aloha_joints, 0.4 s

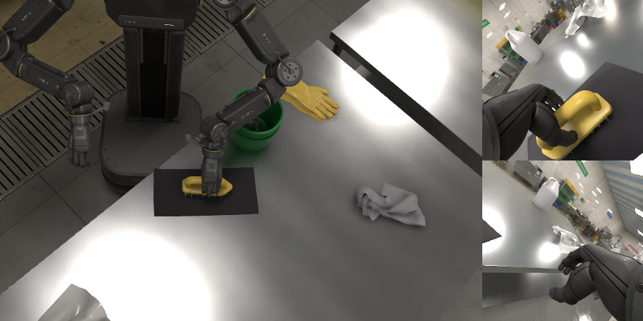R joints 30 48 -48 125 16 -72 55, 500 -170 161, 20 1 -98, 98 9 20, 32, tips 13 17 104, 18 62 105, 3 62 105, -11 62 102, -23 64 92. L joints 39 47 -63 106 23 -65 61, 520 193 65, 0 0 -100, -100 -1 0, 44, tips 12 -11 104, 17 -68 105, 3 -67 105, -10 -68 102, -23 -78 90. Torso joints 792. Camera 1313 61 1811, -45 13 -89, 1 99 13
[0.676, 0.819, -1.105, 1.842, 0.399, -1.126, 1.058, 0.55, 0.012, -0.011, 0.104, 0.017, -0.068, 0.105, 0.003, -0.067, 0.105, -0.010, -0.068, 0.102, -0.023, -0.078, 0.090, 0.521, 0.845, -0.838, 2.179, 0.276, -1.263, 0.965, 0.39, 0.013, 0.017, 0.104, 0.018, 0.062, 0.105, 0.003, 0.062, 0.105, -0.011, 0.062, 0.102, -0.023, 0.064, 0.092, 0.792]

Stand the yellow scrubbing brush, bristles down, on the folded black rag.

[0.687, 0.828, -1.097, 1.863, 0.416, -1.146, 1.053, 0.55, 0.013, -0.011, 0.104, 0.017, -0.068, 0.104, 0.003, -0.067, 0.105, -0.010, -0.069, 0.102, -0.023, -0.071, 0.091, 0.521, 0.845, -0.838, 2.179, 0.275, -1.264, 0.965, 0.40, 0.013, 0.017, 0.104, 0.017, 0.061, 0.105, 0.003, 0.062, 0.105, -0.010, 0.063, 0.102, -0.023, 0.064, 0.092, 0.792]
